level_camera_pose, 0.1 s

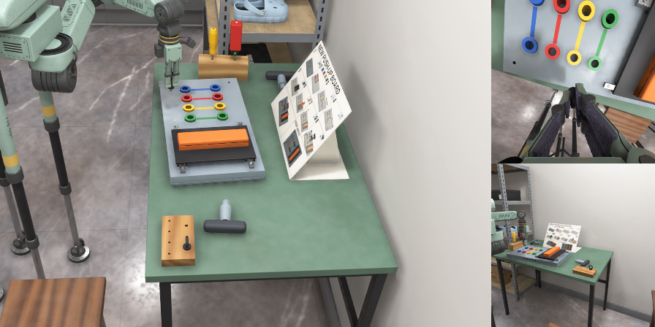R -184 1032 1639, 0 100 -1, 42 -1 -91, 7. Base. Camera 1197, 4 64 77, 100 -6 0
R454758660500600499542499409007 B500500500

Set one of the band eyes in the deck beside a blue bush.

R452762670500600500566500425000
